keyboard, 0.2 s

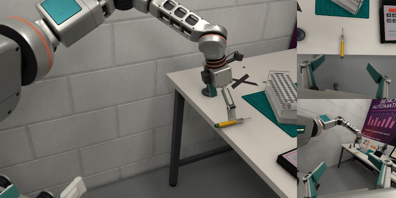R -169 413 362, 37 17 91, 87 -42 -27, 144. L 267 610 896, 26 97 3, 22 -3 -98, 144. Camera 716, 1 54 84, 100 -1 0

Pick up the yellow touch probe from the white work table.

L> d23 f7 w17 i2 q5 l3
